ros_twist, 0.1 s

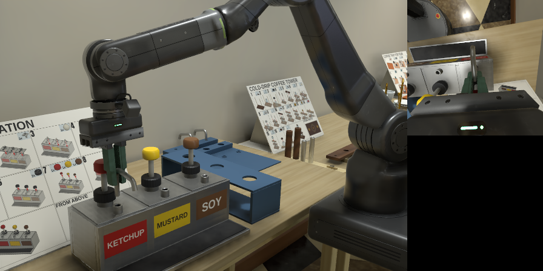R 356 540 192, -9 1 -100, 7 100 0, 9. Base. Camera -300 997 503, 66 -70 -28, -73 -69 1

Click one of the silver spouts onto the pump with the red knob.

twist: {linear: {x: -0.002, y: 0.000, z: -0.064}, angular: {x: 0.00, y: 0.00, z: 0.00}}
gripper: {position: 0.000}
cmd_vel: {linear: {x: 0.000, y: 0.000}, angular: {z: 0.00}}
